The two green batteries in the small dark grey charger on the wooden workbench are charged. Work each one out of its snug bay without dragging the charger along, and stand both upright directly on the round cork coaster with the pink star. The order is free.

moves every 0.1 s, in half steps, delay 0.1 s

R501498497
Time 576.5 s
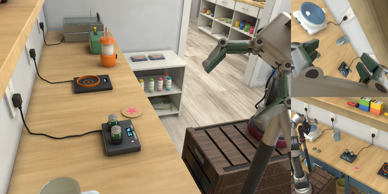C532 R538549337432570479436457563112

R498492501500502500500
R495482504497506499500
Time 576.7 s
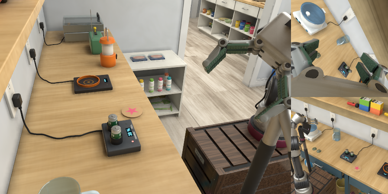C532 R538549337432570479436457563112

R487462511496512499500
R473444520493518498500
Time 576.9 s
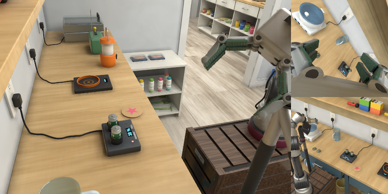C532 R537547337432570480437458565112

R458438538492524496500
R445442555492530496500
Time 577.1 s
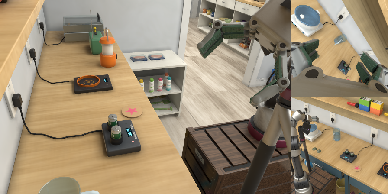C532 R533540340431570483442460571112

R436460571490532497500
R432480579490534497500
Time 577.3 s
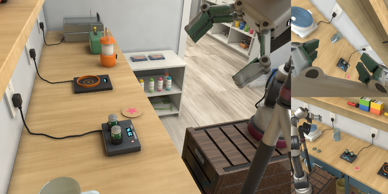C532 R527535347431571488449463578112

R433502585490534497500
R434516585490534497460
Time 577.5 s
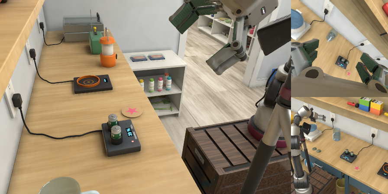C532 R522534353431572492455467583112

R436530584490532497460
R440540583490532497460
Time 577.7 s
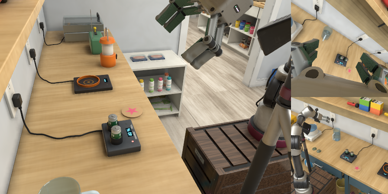C532 R513536364432573498468472590112

R443548579490534497500
R444554577490534497460
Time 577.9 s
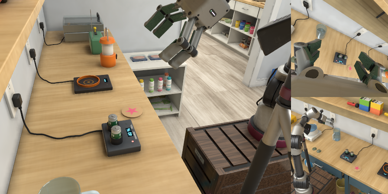C532 R508539370432574502475475593104

R448560576490532497471
R449564573490532497500
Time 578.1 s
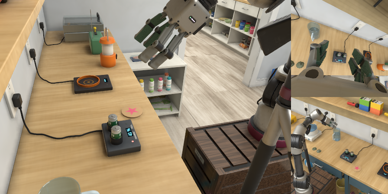C532 R501547380435575508488480597067

R453568572490532497500
R454574567490534497500
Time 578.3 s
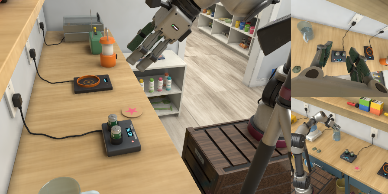C532 R495553388437577512499484599052

R457576566490534497500
R459578563490532497500
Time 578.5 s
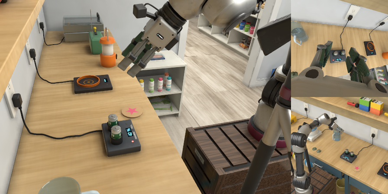C532 R490561395440578516511487599052

R460582561490532497500
R463584558490532495500
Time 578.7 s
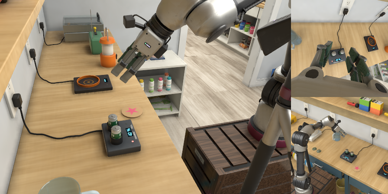C532 R486569402443580520521491597052

R465588552490532495500
R467590552490532497500
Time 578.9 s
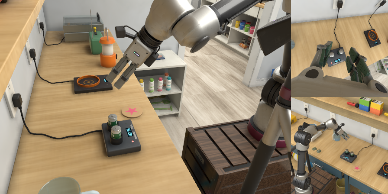C532 R483576406446581523530493595052

R470592549490530497500
R471594544491526499500
